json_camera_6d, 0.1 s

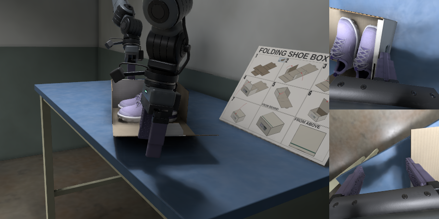R -33 69 682, -19 95 23, -23 -27 93, 93. L -129 -115 1231, 0 100 -7, -17 7 98, 0. Base. Camera 328, 5 -96 -26
{"right": {"position": [-0.033, 0.069, 0.682], "rotation": [-0.956, -0.121, -0.268, -0.228, -0.272, 0.935], "gripper": 0.093}, "left": {"position": [-0.129, -0.115, 1.231], "rotation": [-0.985, -0.008, -0.170, -0.170, 0.070, 0.983], "gripper": 0.000}, "base": [0.000, 0.000, 0.000]}

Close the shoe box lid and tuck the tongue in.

{"right": {"position": [-0.038, 0.033, 0.695], "rotation": [-0.965, -0.063, -0.253, -0.205, -0.417, 0.885], "gripper": 0.094}, "left": {"position": [-0.128, -0.114, 1.228], "rotation": [-0.985, -0.008, -0.170, -0.170, 0.076, 0.983], "gripper": 0.001}, "base": [0.000, 0.000, 0.000]}
